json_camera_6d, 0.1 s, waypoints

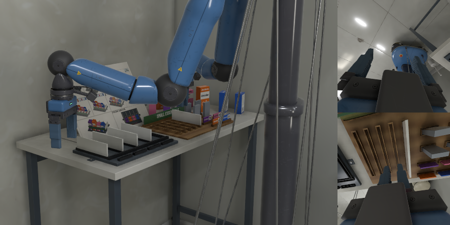R 60 -40 2293, -1 97 25, 63 -19 75, 19. L -308 77 1553, -1 97 25, 25 -24 94, 94. Base. Camera 640, 0 -97 -25
{"right": {"position": [0.060, -0.040, 2.293], "rotation": [-0.778, -0.163, 0.607, 0.628, -0.188, 0.755], "gripper": 0.019}, "left": {"position": [-0.308, 0.077, 1.553], "rotation": [-0.967, -0.071, 0.243, 0.253, -0.240, 0.937], "gripper": 0.094}, "base": [0.000, 0.000, 0.000]}

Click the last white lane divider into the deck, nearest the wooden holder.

{"right": {"position": [0.088, -0.031, 2.328], "rotation": [-0.778, -0.157, 0.608, 0.628, -0.194, 0.754], "gripper": 0.019}, "left": {"position": [-0.307, 0.077, 1.553], "rotation": [-0.967, -0.071, 0.243, 0.253, -0.239, 0.937], "gripper": 0.094}, "base": [0.000, 0.000, 0.000]}
